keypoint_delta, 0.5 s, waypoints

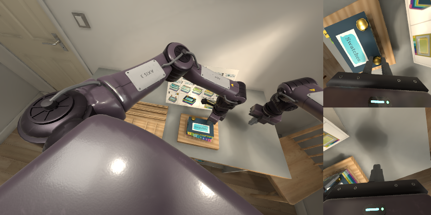R 491 592 267, 0 100 0, 85 0 -53, 0. L 292 649 303, -1 100 -1, 61 1 80, 24. Base. Head 39 58. Camera 752, 0 85 53, 100 0 0

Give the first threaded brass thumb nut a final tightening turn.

R500500500 L500499499510500513491500489 B501500500
